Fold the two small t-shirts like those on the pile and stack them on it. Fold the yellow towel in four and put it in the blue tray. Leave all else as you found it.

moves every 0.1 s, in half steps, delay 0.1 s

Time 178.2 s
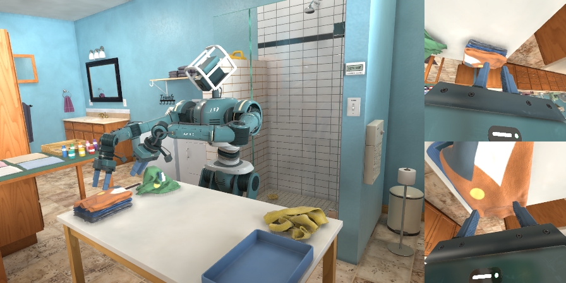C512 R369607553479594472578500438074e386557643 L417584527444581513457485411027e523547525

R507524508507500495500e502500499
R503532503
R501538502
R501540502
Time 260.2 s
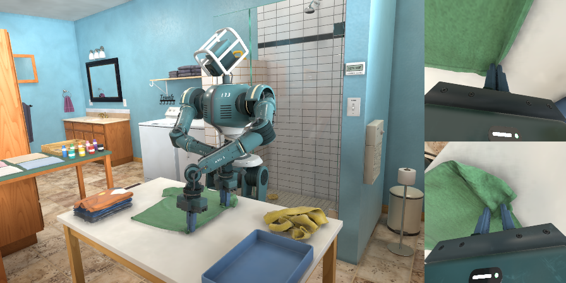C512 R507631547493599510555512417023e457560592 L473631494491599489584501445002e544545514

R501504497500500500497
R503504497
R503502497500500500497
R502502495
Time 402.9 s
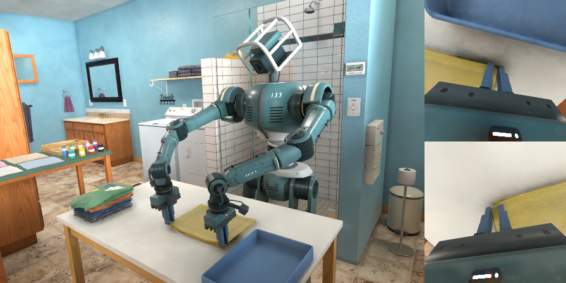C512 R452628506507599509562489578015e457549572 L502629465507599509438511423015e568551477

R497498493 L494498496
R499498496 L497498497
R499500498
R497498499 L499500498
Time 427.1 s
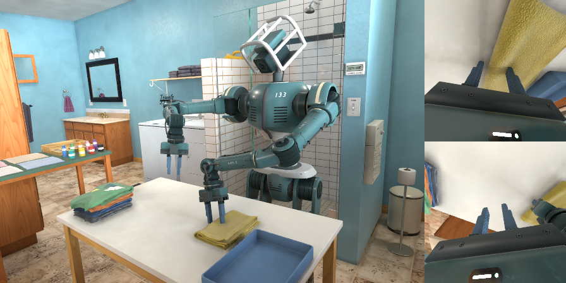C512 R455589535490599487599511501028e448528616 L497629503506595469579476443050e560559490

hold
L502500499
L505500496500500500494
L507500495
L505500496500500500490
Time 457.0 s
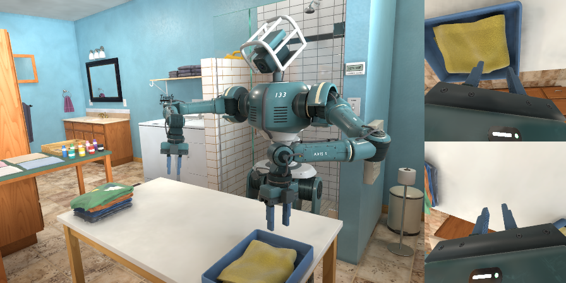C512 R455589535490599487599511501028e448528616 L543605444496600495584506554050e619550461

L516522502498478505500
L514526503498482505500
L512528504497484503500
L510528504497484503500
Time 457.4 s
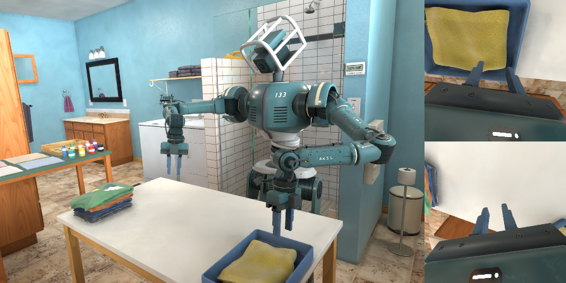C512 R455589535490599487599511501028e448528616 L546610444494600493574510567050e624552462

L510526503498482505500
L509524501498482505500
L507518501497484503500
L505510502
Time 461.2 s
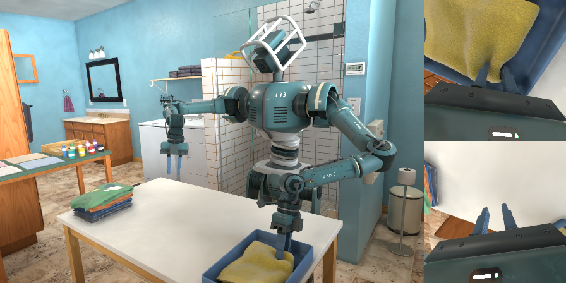C512 R455589535490599487599511501028e448528616 L544627439481595476560530574027e627560466

L495498493
L495500493
hold
L499500498
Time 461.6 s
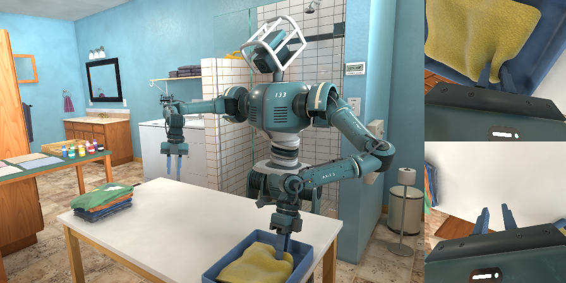C512 R455589535490599487599511501028e448528616 L543626438481595476560530574022e626560466

L500500500498500501490
L500500500498500501490
L500502500500500500493
L500502500500500500493
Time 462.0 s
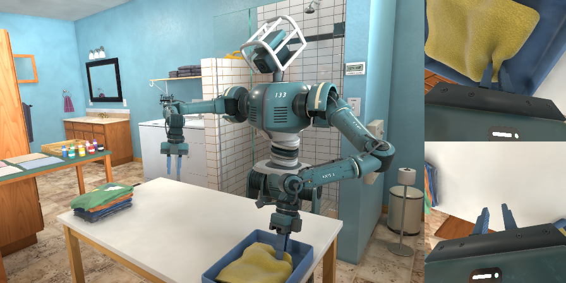C512 R455589535490599487599511501028e448528616 L543626438480595476560531574014e626560466

L500500500500500500494
L502500499500500500494
L502500499500500500495
L500502500
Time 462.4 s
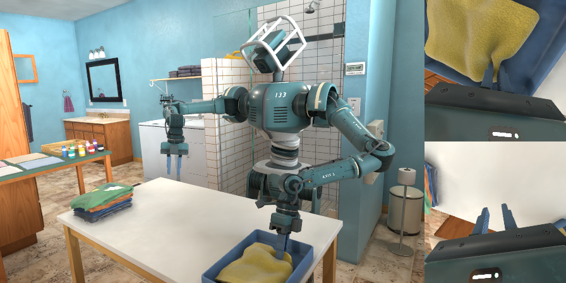C512 R455589535490599487599511501028e448528616 L543626438480595476560531574010e626560466

hold
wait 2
L503492501
L504482505498500501500
L505472507
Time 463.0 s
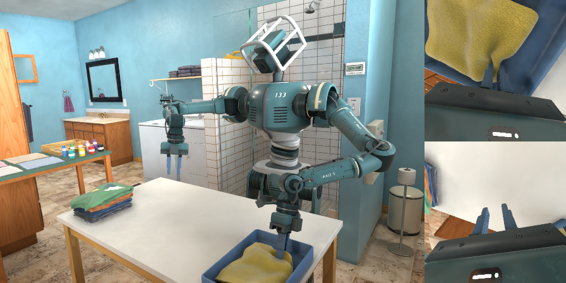C512 R455589535490599487599511501028e448528616 L543625438480595475560531574010e627560466

L505470507499500503500
L504470505499500503500
L503470503496500501500e509484494
L501470502
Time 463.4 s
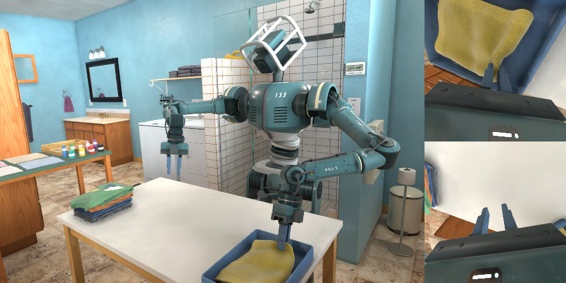C512 R455589535490599487599511501028e448528616 L544619439479594474559533573010e630558465

L500470500498498501500
L500470500499498503500
L497470499499500503500
L497472499499500503500
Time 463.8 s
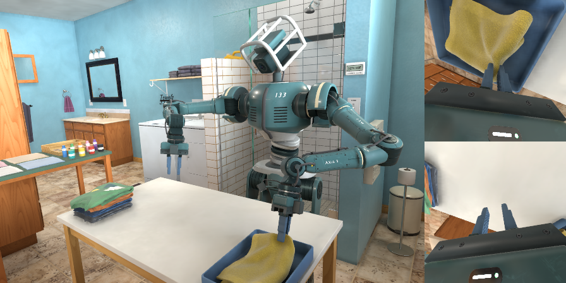C512 R455589535490599487599511501028e448528616 L544612439478594472558535573010e631555464

L497474499496500501500
L499476498
L499480498498500501500
L500488500
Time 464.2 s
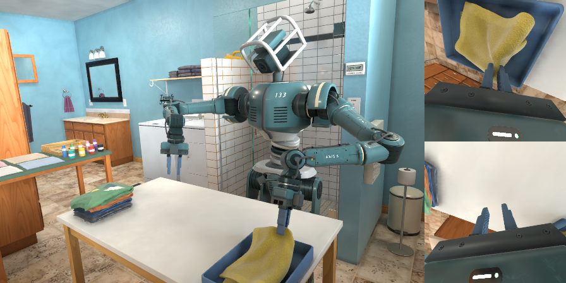C512 R455589535490599487599511501028e448528616 L544607439477593471558537572010e631553464

hold
hold
hold
L500502500499500503500
L500506500503500507500
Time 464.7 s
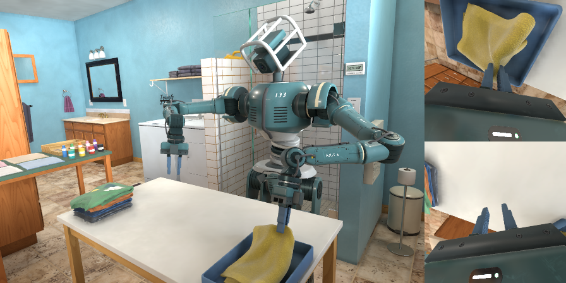C512 R455589535490599487599511501028e448528616 L544606439477593471558537572010e631553464

L499510503508500514500
L498516505511500517500
L498520505509500518500
L497520503509498516500
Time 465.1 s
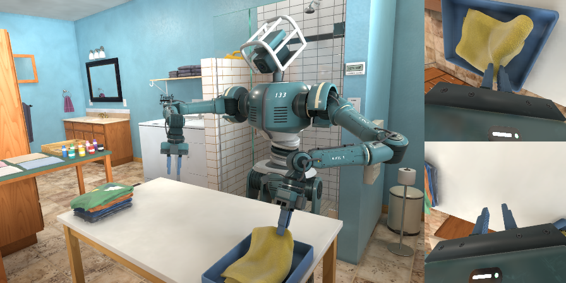C512 R455589535490599487599511501028e448528616 L544609440468592476555538574010e635553465

L498520505509498516500
L498520505511500517500
L501520504509500516500
L503520501
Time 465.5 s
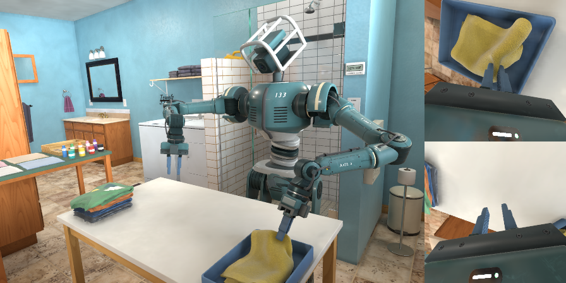C512 R455589535490599487599511501028e448528616 L543613441457589483550539577010e639555467

L505518502
L503512501
hold
hold
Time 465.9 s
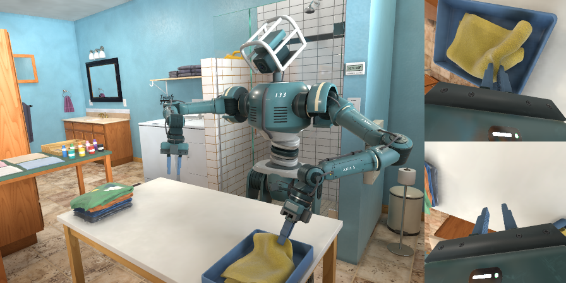C512 R455589535490599487599511501028e448528616 L544616441456588483549540578010e641556468

hold
L506502500
L513506499
L519510499499498498500e512492502
L519510499e512490502
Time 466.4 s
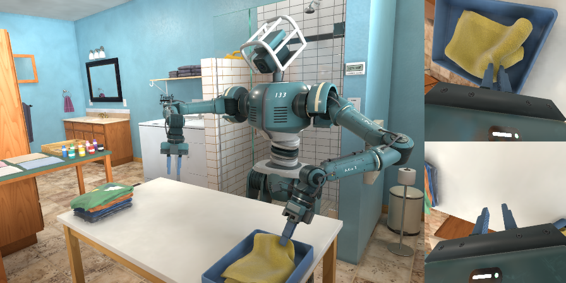C512 R455589535490599487599511501028e448528616 L546617441456588483549540578010e642556469

L519510499499500498500
L521512498499500498500
L520514496497500497500
L518514497497500497500
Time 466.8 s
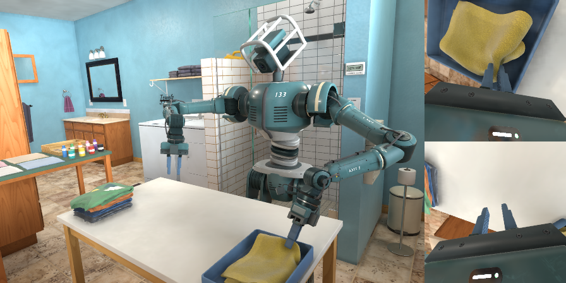C512 R455589535490599487599511501028e448528616 L550620440457589482549539577010e644554469

L516512498497500497500
L514510497497500497500
hold
hold
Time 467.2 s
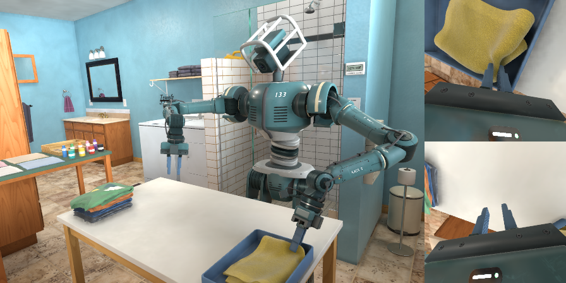C512 R455589535490599487599511501028e448528616 L553622440459589480551540576010e646554470

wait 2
L500502500
L498502501499498498500
L496504501
L496502501499500498516
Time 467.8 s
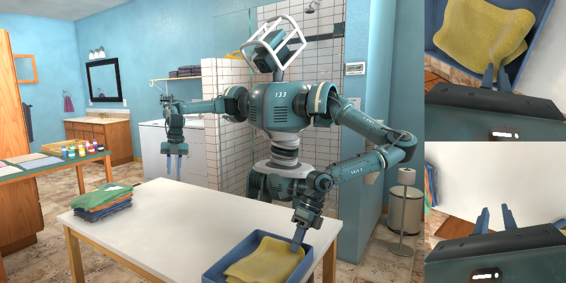C512 R455589535490599487599511501028e448528616 L553623440460590480551540576010e646554470

L498502501
hold
hold
hold
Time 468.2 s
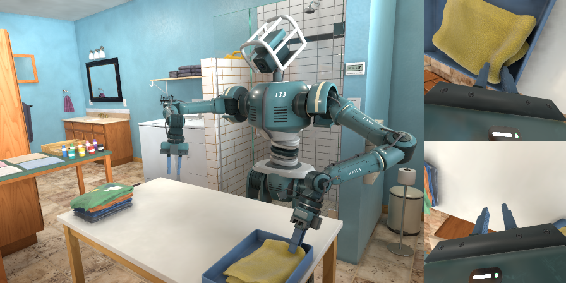C512 R455589535490599487599511501028e448528616 L553623440461590479551540576026e645555470

hold
L500498500
L503490503499500498500
L509480505497500499503
L511472506
L513470506499500498504
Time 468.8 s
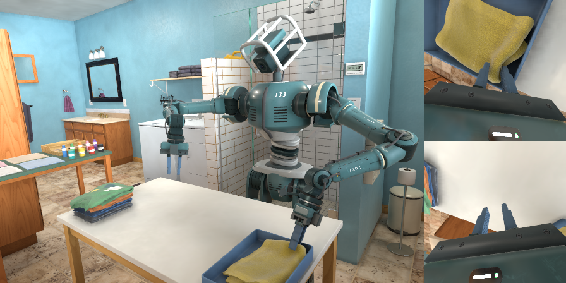C512 R455589535490599487599511501028e448528616 L554620441461590478551540576029e646554470

L509466507
L509466507499500498500
L503466507501502491500
L499464509502506484505
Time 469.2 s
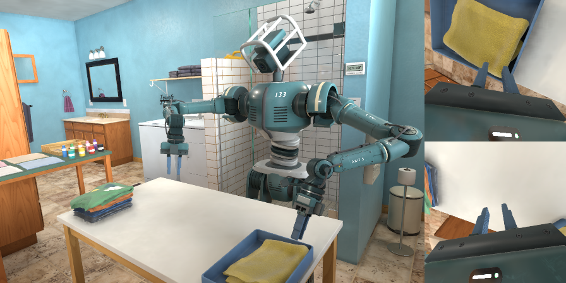C512 R455589535490599487599511501028e448528616 L556613442463590478552540576030e649550470

L492460512503508481500
L488460513503508480500
L486458514501506480500
L486462514501506482505
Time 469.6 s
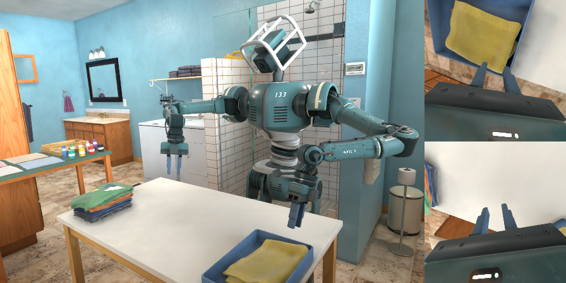C512 R455589535490599487599511501028e448528616 L554604445475595481561531573035e644549467

L488466513503506481500e458490480
L489472511503506481500
L493484505502504488500
L499496503
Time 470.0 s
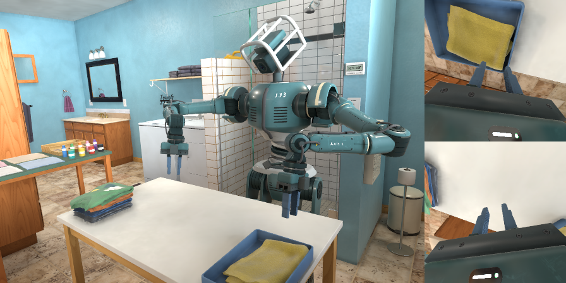C512 R455589535490599487599511501028e448528616 L552597447486598484568521571040e635548463

hold
hold
R505498507500502500510 L502494510499506498508
R512494513500504500519 L506488521499510498515
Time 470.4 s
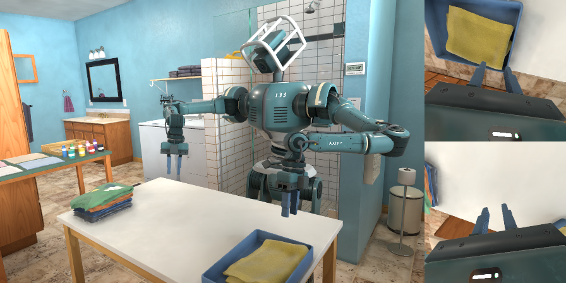C512 R455589535490599487599511501028e448528616 L552597448487598484568520570040e634548463

R515490516500506500500 L512484530499512498500
R517488517499506498519 L513482533500512496513
R518488519501504497500 L513478538500514496500
R519488520501504497510 L512478540501514497507
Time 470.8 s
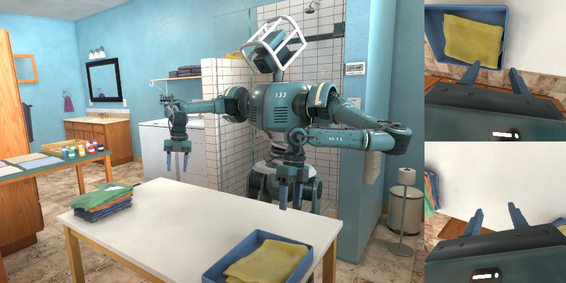C512 R458586538490599487599510497056e448528618 L554594454488598485575519564064e636546463

R522486522500504500500 L515476542501512497500
R522486523500506500510 L515476543500512496508
R522488522501506497500 L515476543500512496500
R522488522501506497509 L513476544501514497508
